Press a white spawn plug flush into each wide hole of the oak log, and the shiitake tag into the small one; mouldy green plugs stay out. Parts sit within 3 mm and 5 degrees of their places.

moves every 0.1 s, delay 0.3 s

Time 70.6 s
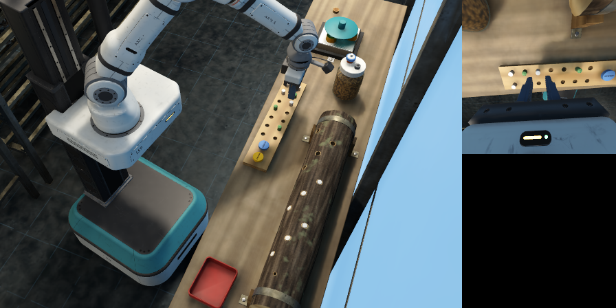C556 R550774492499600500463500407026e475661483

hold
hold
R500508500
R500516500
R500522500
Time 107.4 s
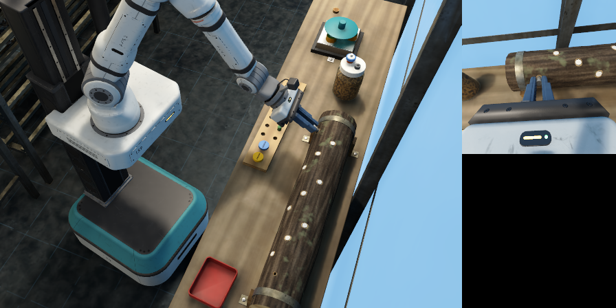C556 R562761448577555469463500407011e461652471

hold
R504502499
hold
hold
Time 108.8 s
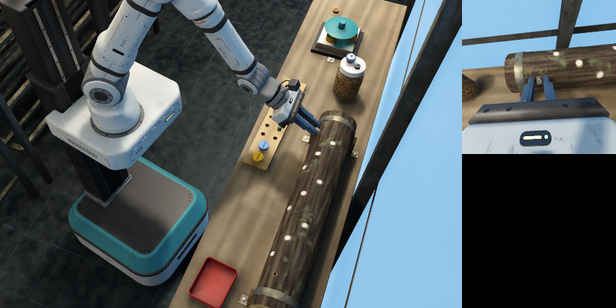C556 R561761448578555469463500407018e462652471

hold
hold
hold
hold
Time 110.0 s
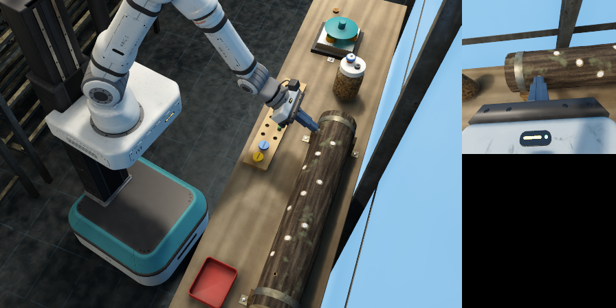C556 R562761448577555469463500407000e463653471

R511506496
R512507495
hold
hold
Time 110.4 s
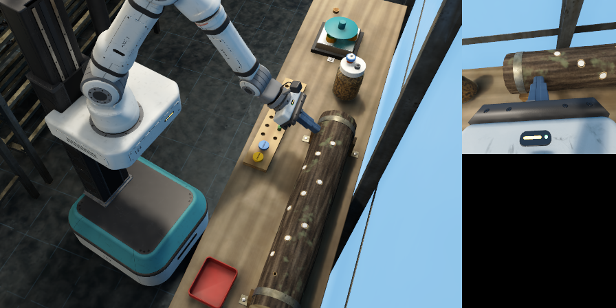C556 R563762448578555469463500407000e465654471

R496497501501500500500
R480487505503500501500
R467481506509502502500
R463481502515504503540
R470490496518506505540
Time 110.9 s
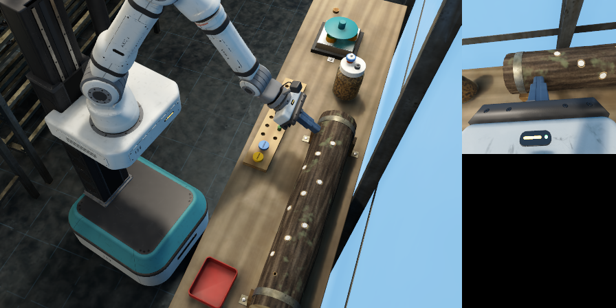C556 R563762448577555469463500407000e464653471

R474494493518508506540
R475494493517509506540
R476495493516509507538
R478497491515509508500
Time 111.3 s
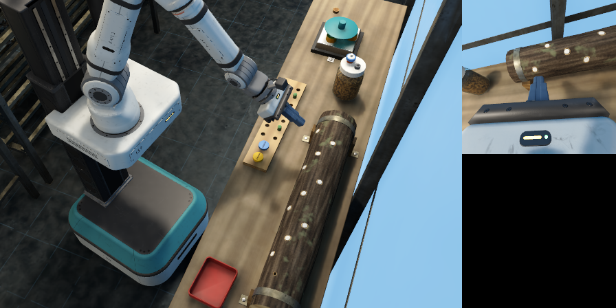C556 R550756449574563476458515411000e448646471

R478498491515510508500
R478501491514511509500
R479505491513511511500
R481509491511511512500
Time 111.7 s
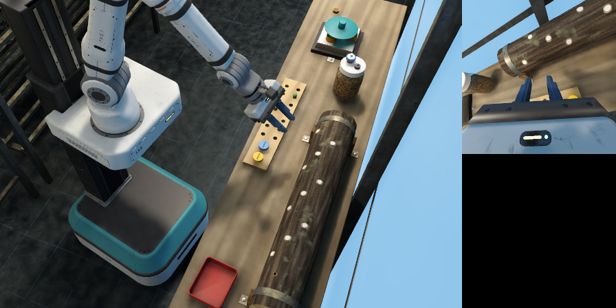C556 R541754446565574483445530422036e439643470

R482512493510512513500
R484515494510511514500
R486518495509511515500
R489520496508510515500
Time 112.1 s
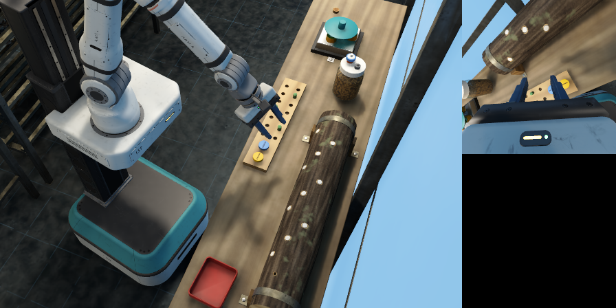C556 R532755442551585489430535438047e436642469

R490521498507510516500
R491523499506510516500
R493524499504509517500
R494525499503508516500
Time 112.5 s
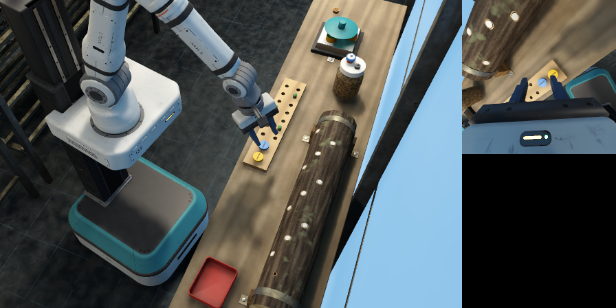C556 R526762440532595495415526454047e441644466

R495523500502507514500
R497515500501505509500
hold
hold
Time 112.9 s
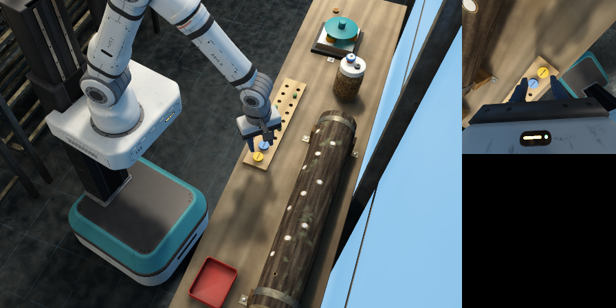C556 R523772440509600499406508467047e454649462

R499500500
R500502500
R499508500
R499514500
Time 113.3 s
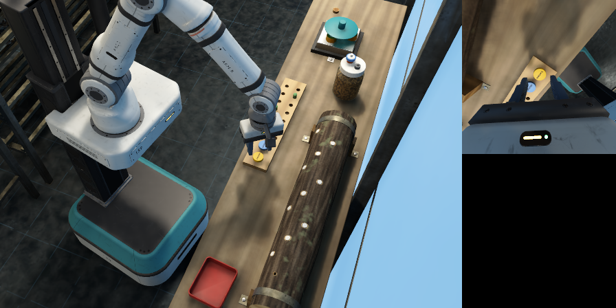C556 R522776440501600500404500472047e458652461

R499518500
R500518499
R500514500
R500509500
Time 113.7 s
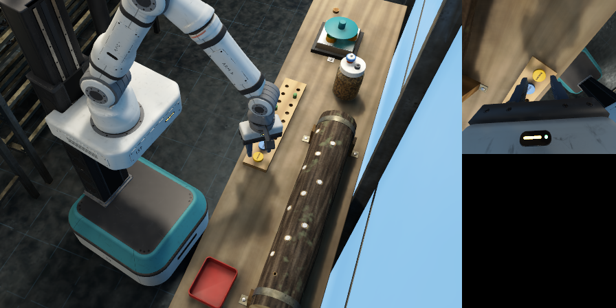C556 R522779440501600500404500472047e460653460

hold
hold
hold
R500500500500500500460
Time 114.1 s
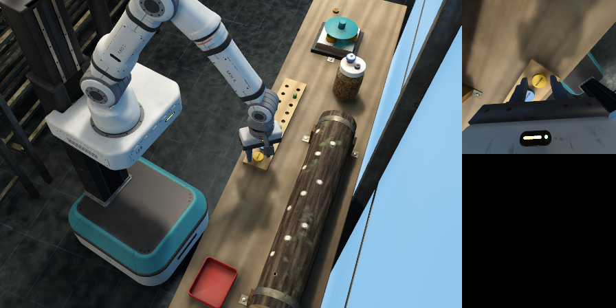C556 R522785440501600500404501472047e464655459

R500500500500500500460
R500500500500500500460
R500500500500500500460
R500500500500500500464
hold
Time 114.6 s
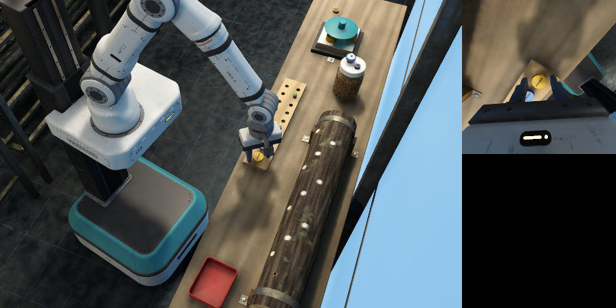C556 R522785440501600500404501472045e464655459

hold
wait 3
R499487497500499500500
R499474493
R499463483499496498500
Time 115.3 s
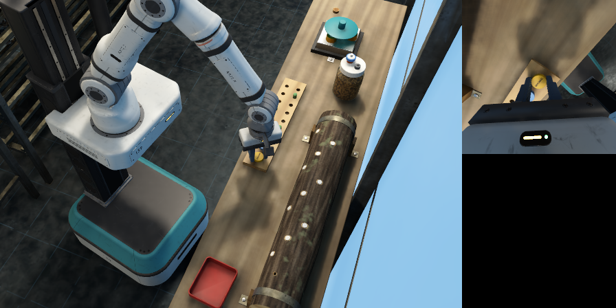C556 R522785440501600500404501472030e464655459

R499461473497493497500
R499463462496490497500
R498467456496488497500
R498472451495487496500
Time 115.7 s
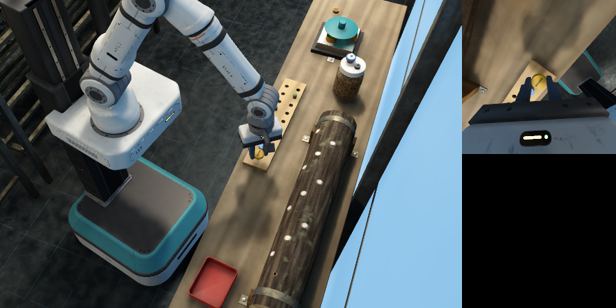C556 R522777437502600499405501469030e458652459

R498476449494486495500
R498480447494485495500
R499482446494484495500
R499483446493484494500
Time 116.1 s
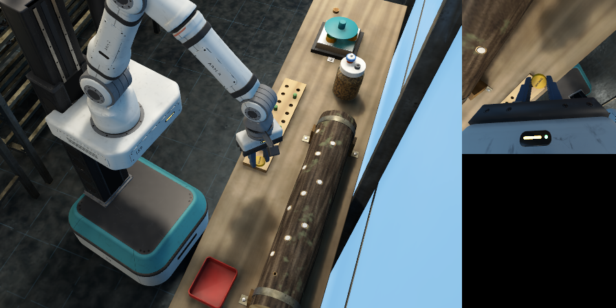C556 R521763419507600494411504454030e450648457

R499483447493484494500
R499484447493484494500
R499485446494484494500
R499484446494484495500
